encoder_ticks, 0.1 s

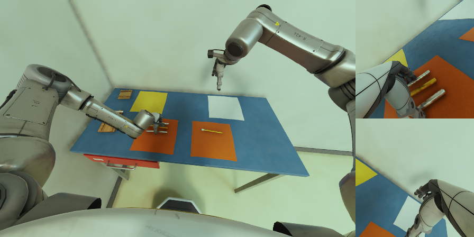R joints 78 52 -53 97 -120 86 -123, 670 -126 465, 0 0 -100, 100 0 0, 104, tips 9 -10 133, 25 112 135, 6 113 135, -11 113 131. L joints 75 54 -120 115 12 -55 121, 582 186 152, -1 0 -100, -100 1 1, 85, tips 10 -1 134, 25 -102 136, 6 -102 135, -11 -102 131. Torso joints 849. Base. Head 6 50. Camera 134 8 795, 63 7 -77, 11 -99 0
2934,2641,1440,3153,687,3025,653,104,9,-10,133,25,112,135,6,113,135,-11,113,131,2904,2658,679,3361,2186,1423,3425,85,10,-1,134,25,-102,136,6,-102,135,-11,-102,131,849,0,0,2048,2117,2618

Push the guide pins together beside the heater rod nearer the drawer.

2934,2641,1440,3153,687,3025,653,104,9,-10,133,25,112,135,7,113,135,-11,113,131,2903,2658,679,3364,2185,1421,3426,67,10,-17,135,24,-94,137,6,-97,135,-11,-98,131,849,0,0,2048,2118,2618
